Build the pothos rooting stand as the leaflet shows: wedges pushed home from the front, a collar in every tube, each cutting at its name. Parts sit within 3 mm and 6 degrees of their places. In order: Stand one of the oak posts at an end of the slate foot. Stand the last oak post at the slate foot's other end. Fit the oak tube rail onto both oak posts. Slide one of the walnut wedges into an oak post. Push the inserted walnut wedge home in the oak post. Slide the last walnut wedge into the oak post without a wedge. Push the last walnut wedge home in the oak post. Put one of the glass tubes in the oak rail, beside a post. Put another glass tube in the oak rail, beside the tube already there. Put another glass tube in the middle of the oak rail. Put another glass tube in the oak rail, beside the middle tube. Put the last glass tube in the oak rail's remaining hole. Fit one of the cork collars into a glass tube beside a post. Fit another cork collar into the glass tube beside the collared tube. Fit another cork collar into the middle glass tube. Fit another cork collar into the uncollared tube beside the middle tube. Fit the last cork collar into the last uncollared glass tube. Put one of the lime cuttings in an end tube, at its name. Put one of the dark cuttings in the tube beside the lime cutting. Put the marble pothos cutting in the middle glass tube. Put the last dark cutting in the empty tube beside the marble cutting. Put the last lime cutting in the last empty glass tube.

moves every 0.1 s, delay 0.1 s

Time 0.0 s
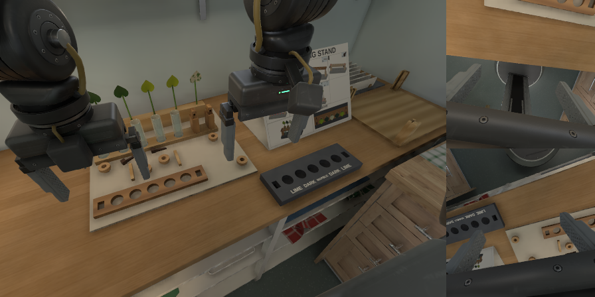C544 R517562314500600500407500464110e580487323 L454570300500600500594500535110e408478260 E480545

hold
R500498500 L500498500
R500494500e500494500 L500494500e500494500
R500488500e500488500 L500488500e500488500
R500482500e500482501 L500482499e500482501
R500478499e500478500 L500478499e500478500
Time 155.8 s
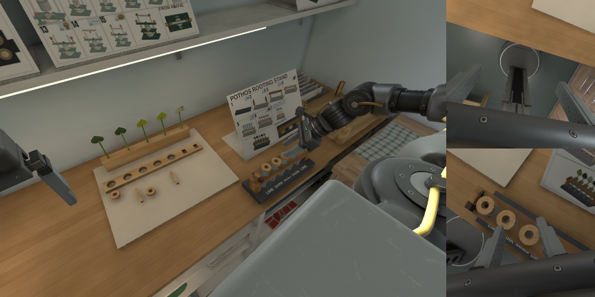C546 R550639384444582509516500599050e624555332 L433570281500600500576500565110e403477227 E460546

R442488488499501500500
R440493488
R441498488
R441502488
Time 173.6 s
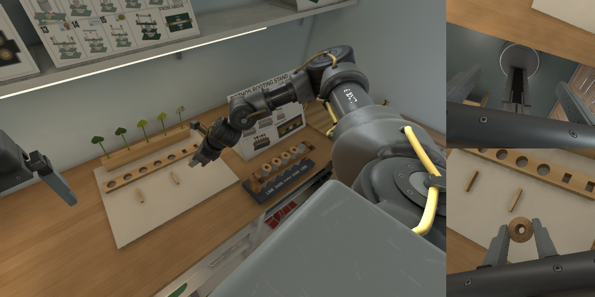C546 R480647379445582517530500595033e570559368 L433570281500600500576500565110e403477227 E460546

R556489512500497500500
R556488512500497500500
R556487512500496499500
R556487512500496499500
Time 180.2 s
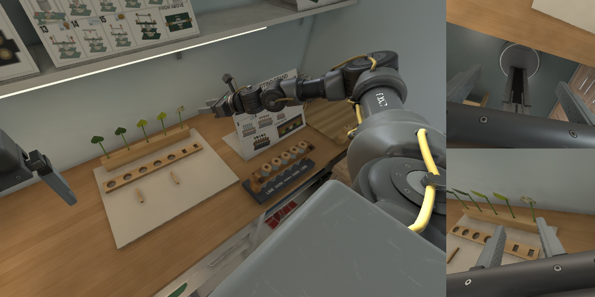C546 R473618421420541543547500588045e581560365 L433570281500600500576500565110e403477227 E460546

R472494505501501501500
R487497502
hold
hold
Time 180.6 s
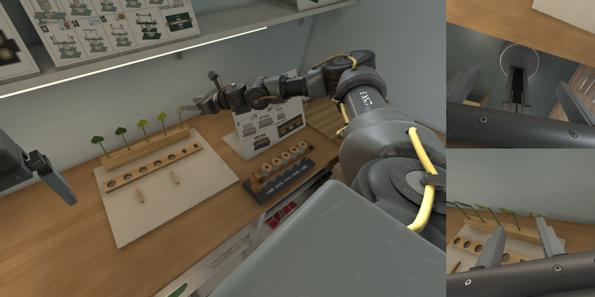C546 R468617422420541544548500588045e575561367 L433570281500600500576500565110e403477227 E460546

hold
hold
R500504500e499502501 L499504500e500504500
R500511500e499509501 L499511500e500511500
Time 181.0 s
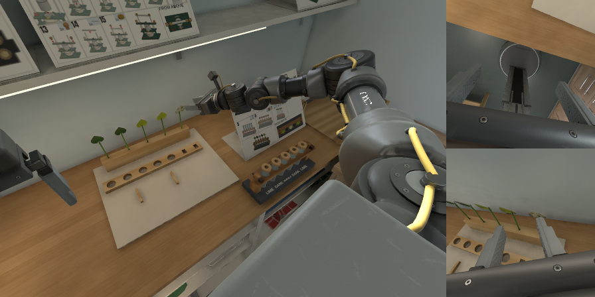C546 R468617422420541544548500588045e575560367 L433570281500600500576500565110e403477227 E460546

R500520500e499518500 L500520500e499520501
R500527500e499524500 L500526500e499524502
R500528500e499526500 L500528500e498525503
R500525500e499524500 L500525500e499523502
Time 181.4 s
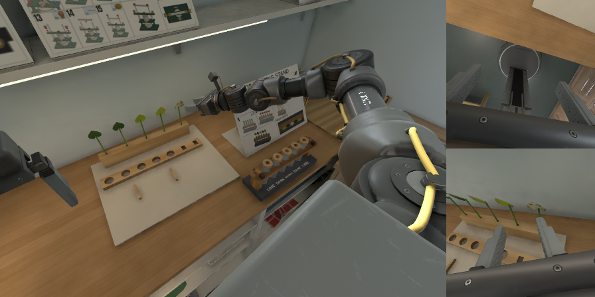C546 R468619422420541544548500588045e574560367 L433572281500600500576500565110e403477228 E460546

R500521500e500522500 L500522500e500522501
R500521499e500522500 L500522499e500522500
R500520499e500521500 L500521499e500522499
R500522500e500522500 L500522499e500523500
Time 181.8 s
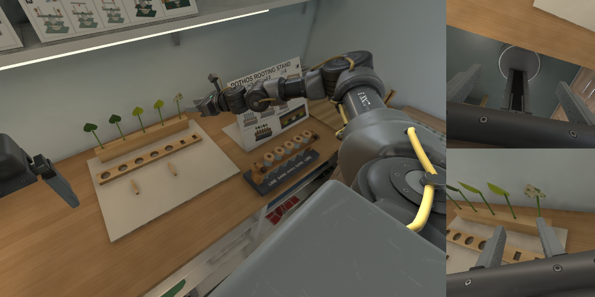C546 R468619422420541544548500588045e574561367 L433572281500600500576500565110e403478228 E460546

R500522501e500523500 L500522500e500523500
R500519500e501521500 L500519500e501521498
R500511500e502515500 L500511500e502515496
R500504499
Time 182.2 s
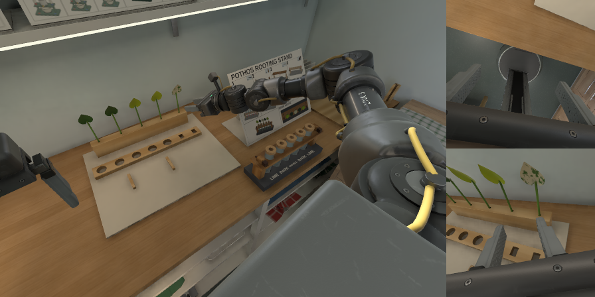C546 R468617422420541544548500588045e574560367 L433570281500600500576500565110e403477227 E460546

hold
hold
hold
hold
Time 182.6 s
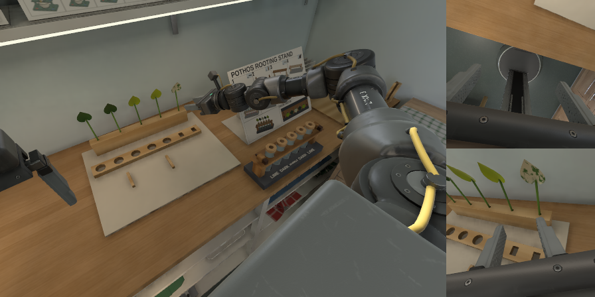C546 R468617422420541544548500588045e575560367 L433570281500600500576500565110e403477227 E460546

R494491500
R486481500501501501480
R472480500502503503500
R461492501503505505500
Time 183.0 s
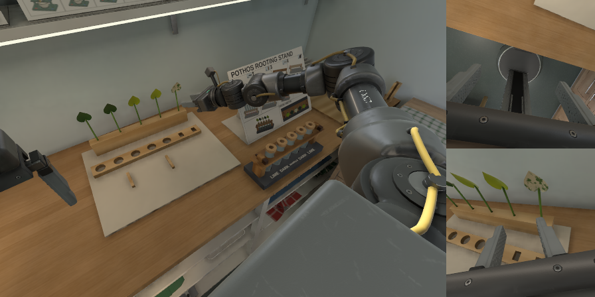C546 R462612422420539545549499587034e571559368 L433570281500600500576500565110e403477227 E460546

R451507505504505506500 L499501500
R450519510504505506500
R458521512503503505500
R469517512502502504500
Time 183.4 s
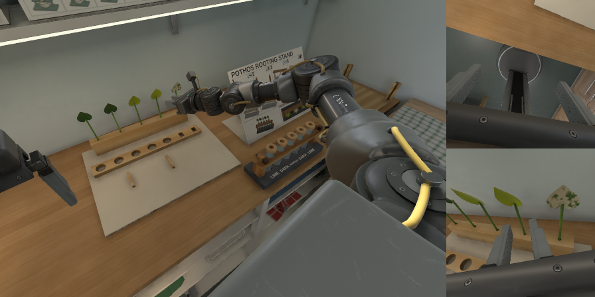C546 R444617425420531551554500584025e554567370 L434570281500600500576500565110e403477227 E460546

R484509508
R495503503
hold
hold
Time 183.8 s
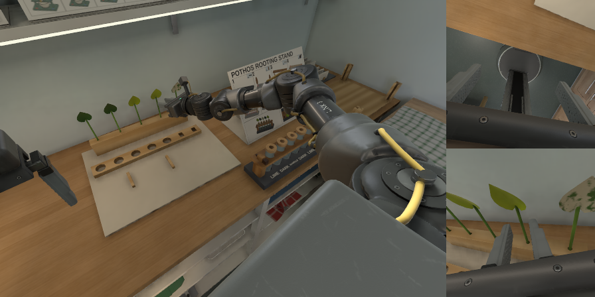C546 R440619427420529552555500584025e548571370 L433570281500600500576500565110e403477227 E460546

hold
hold
R492502504
R485503509501501500500
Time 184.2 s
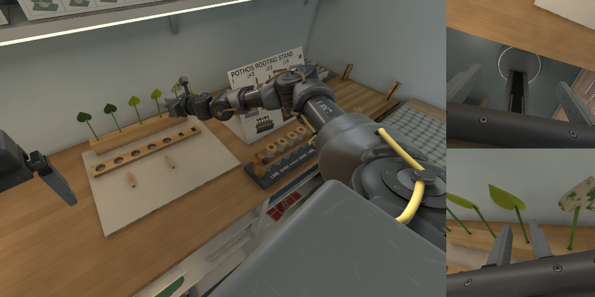C546 R439619428420529553555500584025e547571370 L433570281500600500576500565110e403477227 E460546

R480505511
R482506511
R487504507
R494502504
